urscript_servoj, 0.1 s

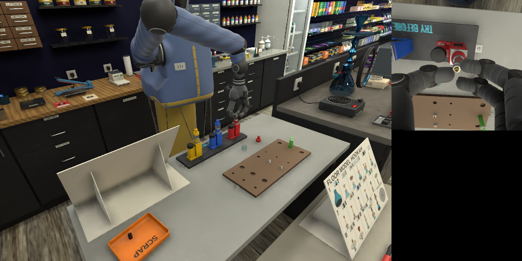R joints 112 9 -106 123 -68 11 100, 523 108 138, 0 0 -100, -22 97 0, 4, tips 0 -15 158, 15 14 160, -15 10 159. Torso joints 688. Base. Camera 1379 -538 640, -80 37 -48, 44 89 -5
servoj([1.9550, 0.1583, -1.8455, 2.1522, -1.1899, 0.1985, 1.7535])
rq_move(248)
set_thumb([0.000, -0.015, 0.158])
set_index([0.015, 0.014, 0.160])
set_middle([-0.015, 0.010, 0.159])
set_torso([0.688])
set_base([0.000, 0.000, 0.0000])

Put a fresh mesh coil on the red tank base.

servoj([1.9438, 0.1543, -1.8487, 2.1530, -1.1874, 0.1932, 1.7572])
rq_move(251)
set_thumb([0.000, -0.014, 0.158])
set_index([0.015, 0.012, 0.159])
set_middle([-0.015, 0.011, 0.159])
